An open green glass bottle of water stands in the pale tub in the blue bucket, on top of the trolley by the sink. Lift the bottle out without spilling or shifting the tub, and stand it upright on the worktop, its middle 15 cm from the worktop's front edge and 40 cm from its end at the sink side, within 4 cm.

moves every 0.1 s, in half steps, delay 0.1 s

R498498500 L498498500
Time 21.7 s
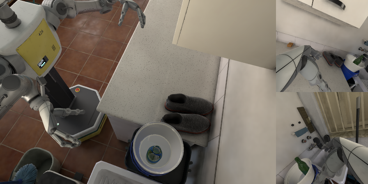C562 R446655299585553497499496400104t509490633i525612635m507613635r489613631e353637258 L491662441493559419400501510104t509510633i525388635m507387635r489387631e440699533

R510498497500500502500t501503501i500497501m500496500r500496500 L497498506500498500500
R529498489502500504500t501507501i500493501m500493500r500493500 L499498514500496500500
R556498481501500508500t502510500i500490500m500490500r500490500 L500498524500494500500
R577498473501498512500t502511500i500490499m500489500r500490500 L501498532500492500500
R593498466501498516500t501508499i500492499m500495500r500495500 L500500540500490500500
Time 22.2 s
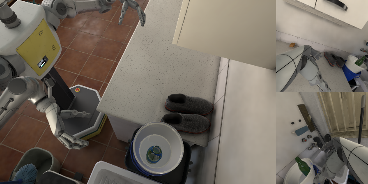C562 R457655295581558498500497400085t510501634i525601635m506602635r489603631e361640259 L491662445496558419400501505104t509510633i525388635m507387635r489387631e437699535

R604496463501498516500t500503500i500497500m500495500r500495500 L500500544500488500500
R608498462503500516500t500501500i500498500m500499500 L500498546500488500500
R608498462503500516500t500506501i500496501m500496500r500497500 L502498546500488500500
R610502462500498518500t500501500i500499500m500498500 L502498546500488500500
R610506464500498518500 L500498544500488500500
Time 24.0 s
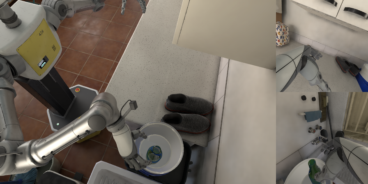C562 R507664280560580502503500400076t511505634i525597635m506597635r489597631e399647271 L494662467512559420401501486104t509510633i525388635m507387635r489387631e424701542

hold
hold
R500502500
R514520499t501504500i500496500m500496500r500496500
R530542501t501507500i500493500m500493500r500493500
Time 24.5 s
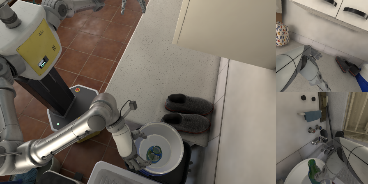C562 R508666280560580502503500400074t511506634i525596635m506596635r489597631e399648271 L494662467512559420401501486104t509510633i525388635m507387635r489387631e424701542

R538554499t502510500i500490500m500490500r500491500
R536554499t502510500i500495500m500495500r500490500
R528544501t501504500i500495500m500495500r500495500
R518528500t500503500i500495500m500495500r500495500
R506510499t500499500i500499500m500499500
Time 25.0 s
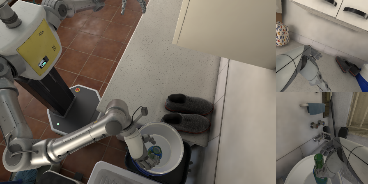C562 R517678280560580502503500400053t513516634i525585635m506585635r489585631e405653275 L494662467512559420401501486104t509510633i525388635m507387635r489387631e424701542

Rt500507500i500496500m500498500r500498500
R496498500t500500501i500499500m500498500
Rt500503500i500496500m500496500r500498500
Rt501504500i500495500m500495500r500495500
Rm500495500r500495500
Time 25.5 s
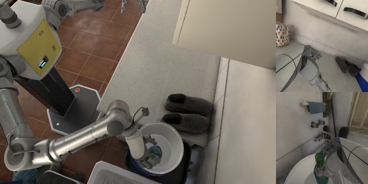C562 R517679280560580502503500400045t514520634i525581635m506581635r489581631e405654275 L494662467512559420401501486104t509510633i525388635m507387635r489387631e424701542

R498498500t501504500i500495500m500495500r500495500
Rt501504500i500495500m500495500r500495500
Rt501504500i500495500m500495500r500495500
Rt501504500i500495500m500495500r500495500
Rt501504500i500495500m500495500r500495500
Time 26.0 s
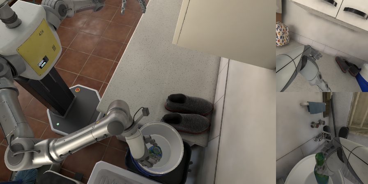C562 R517679280560580502503500400031t514526634i525573635m506573635r489573631e405654275 L494662467512559420401501486104t509510633i525388635m507387635r489387631e424701542

Rt500499500i500495500m500495500r500495500
Rt500501500i500499500m500499500r500495500
Rt501512497i499495498m500497498r500496500
Rt502523494i499491497m500496498
Rt503528492i499487496m500493497
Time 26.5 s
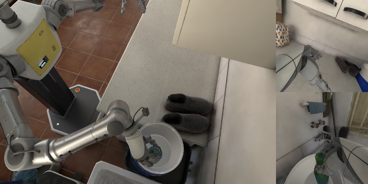C562 R517679280560580502503500400027t515527634i525570635m506571635r489566631e405654275 L494662467512559420401501486104t509510633i525388635m507387635r489387631e424701542

Rt502526492
Rt502525492i498485495m500491497r500499500
Rt502525492
Rt502524492
R496496498t502525492
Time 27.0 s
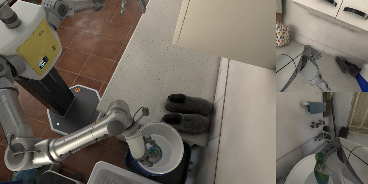C562 R517679280560580502503500400026t515529634i525571635m507571635r489565631e405654275 L494662467512559420401501486104t509510633i525388635m507387635r489387631e424701542

R496486498t502525492
R496474498t502525492
R496452500t502525492
R496434502t502525492
R494414501t502525492
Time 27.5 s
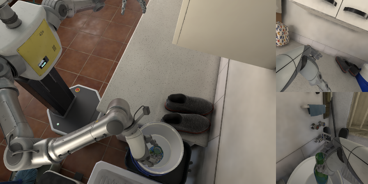C562 R518671280560580502503500400026t515529634i525571635m507571635r489565631e406650275 L494662467512559420401501486104t509510633i525388635m507387635r489387631e424701542

R494406501t502525492
R494402501t502525492e515460515
R496406500t502525492
R496412500t502525492
R496422500t502525492
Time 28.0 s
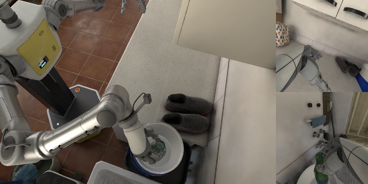C562 R517648280560580502503500400026t515529634i525571635m507571635r489565631e408639279 L494662467512559420401501486104t509510633i525388635m507387635r489387631e424701542

R494438499t502525492
R494454501t502525492
R496472502t502525492
Rt502525492
Rt502525492
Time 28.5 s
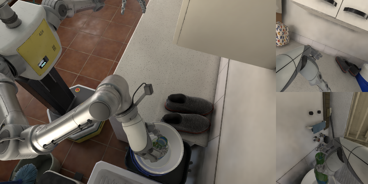C562 R517639280560580502503500400026t515529634i525571635m507571635r489565631e409633281 L494662467512559420401501486104t509510633i525388635m507387635r489387631e424701542

Rt502525492
R494494501t502525492
R492494519500496498500t502525492
R490494543500492498500t502525492
R488494569500488500500t502525492
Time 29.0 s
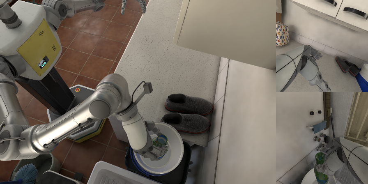C562 R517639284561579503505500400026t515529634i525571635m507571635r489565631e409634280 L494662467512559420401501486104t509510633i525388635m507387635r489387631e424701542

R488494589500486500500t501525492
R487494603500484500500t501525492e524508518
R486494611500482500500t501525492e524504520
R484496613502480500500t501525492e528500525
R484500611502482502500t501525492e528500527
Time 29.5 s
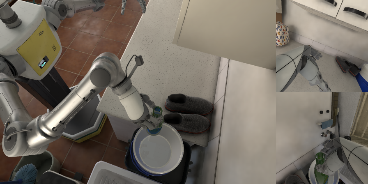C562 R515639311560579512520499402026t515529634i525571635m507571635r489565631e414634284 L494662467512559420401500486104t509510633i525388635m507387635r489387631e424701542

R484504611502482502500t501525492e533506531
R486508611500480500500t501525492
R486514609500480500500t501525492
R486518609500482500500t501525492e525488532
R484522607502482500500t501525492e527490535
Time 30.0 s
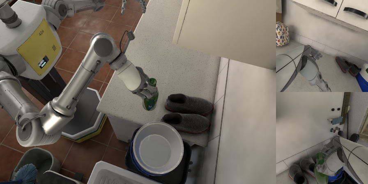C562 R512644341556580521536499407026t515529634i525571635m507571635r489565631e421634292 L494662467512559420401500486104t509510633i525388635m507387635r489387631e424701542

R484526607502480500500t501525492e531504537
R486534605500480500500t501525492e535518539
R487538603500480500500t501525492e534516543
R487538601500482500500t501525492e534520545
R487536601502482500500t501525492
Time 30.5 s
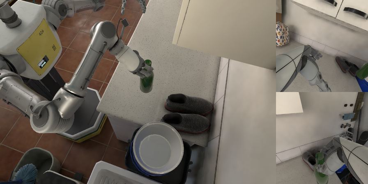C562 R509654369552580530551499414026t515529634i525571635m507571635r489565631e430636303 L494662467512559420401500486104t509510633i525388635m507387635r489387631e424701542

R487536603502480500500t501525492i499486496
R485538603500480500500t501525492
R485540603500482500500t501525492
R487538601500482500500t501525492
R487538603502480500500t501524492e528528563
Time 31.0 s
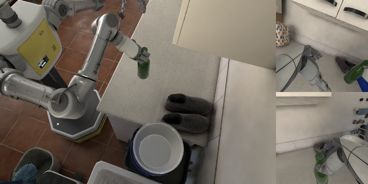C562 R507665397546580538564500424026t515529634i525571635m507571636r489565631e438641317 L494662467512559420401501486104t509510633i525388635m507387635r489387631e424701542

R487538601502480500500t501524492e526530565
R487542599502482498500t501525492e524532566
R487546595500484498500t501524492e520530566
R486550583500488500500t501524492i498485495
R488552567500494500500t501524492e511516553
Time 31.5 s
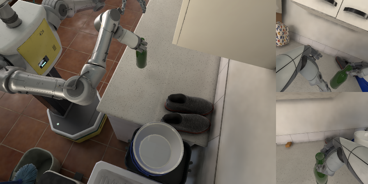C562 R504678423539581544575500434026t515529634i525571636m507571636r489565631e444649334 L494662467512559420401500486104t509510633i525388635m507387635r489387631e424701542

R492546547t501524492e508504543
R493542532t501524492e503504528
R492532519t501524492
R493522511t501524492
Rt501524492
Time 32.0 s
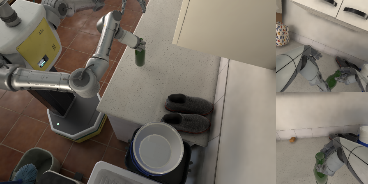C562 R503689432539580545576500435026t515529634i525571635m507571636r489565631e445651342 L494662467512559420401501486104t509510633i525388635m507387635r489387631e424701542

R496498500t501524492
Rt501524492
Rt501524492
Rt501524492
Rt501524492
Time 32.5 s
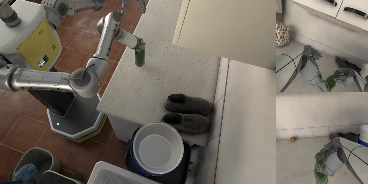C562 R503690432539580545576500435026t515529634i525571635m507571636r489565631e445651342 L494662467512559420401501486104t509510633i525388635m507387635r489387631e424701542

Rt501524492
Rt501524492
Rt501524492
Rt501524492
Rt501524492
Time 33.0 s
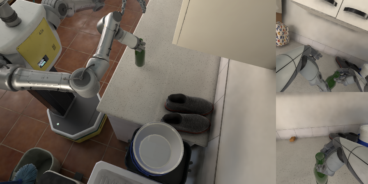C562 R503690432539580545576500435026t515529634i525571635m507571636r489565631e445651342 L494662467512559420401501486104t509510633i525388635m507387635r489387631e424701542

Rt501524492
R496496498t501524492
R496500498t501524492
R496504498t501524492
R494506497t501524492
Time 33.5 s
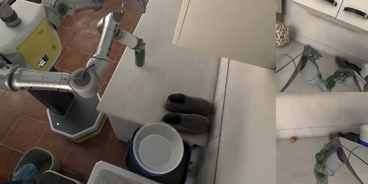C562 R503691432539580545576500435026t515529634i525571635m507571636r489565631e445652342 L494662467512559420401501486104t509510633i525388635m507387635r489387631e424701542

R494506497t501524492
R494506497t501524492m499490496
R496494498t501524492
Rt501524492
Rt501524493
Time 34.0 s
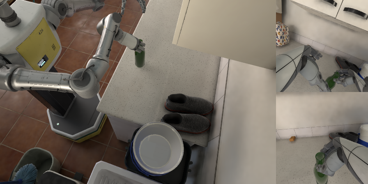C562 R503691432539580545576500435026t515529634i525570635m506571635r489565631e445652342 L494662467512559420401501486104t509510633i525388635m507387635r489387631e424701542

Rt501524493
Rt501524493m500491497
Rt501525492
R496498498t501518495i499490497m500494498
Rt500505499i500497499m500498499
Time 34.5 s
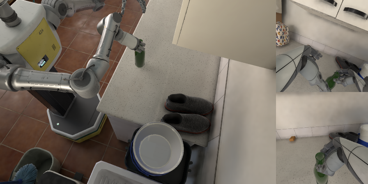C562 R503691432539580545576500435026t515528634i525570635m506571635r489565631e445652342 L494662467512559420401501486104t509510633i525388635m507387635r489387631e424701542

Rt500499500i500501500m500501500
Rr500501500
Rt500499500i500501500m500501500r500502500
Rm500501500
Rt500497500i500503500m500503500r500504500
